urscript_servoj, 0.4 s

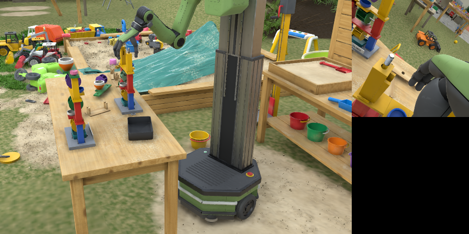R joints 9 13 123 -97 24, 485 -240 278, 0 1 -100, 93 -36 0, 73, tips 15 3 125, 21 91 125, 4 91 125, -12 91 121. Torso joints 811. Base. Camera 1552 1247 776, -62 -66 -42, -73 68 1
servoj([0.1497, 0.2333, 2.1387, -1.6885, 0.4125])
rq_move(62)
set_thumb([0.015, 0.003, 0.125])
set_index([0.021, 0.091, 0.125])
set_middle([0.004, 0.091, 0.125])
set_ring([-0.012, 0.091, 0.121])
set_torso([0.811])
set_base([0.000, 0.000, 0.0000])

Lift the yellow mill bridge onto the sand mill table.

servoj([0.1516, 0.2333, 2.1433, -1.6960, 0.4118])
set_torso([0.791])
set_base([0.000, 0.000, 0.0005])
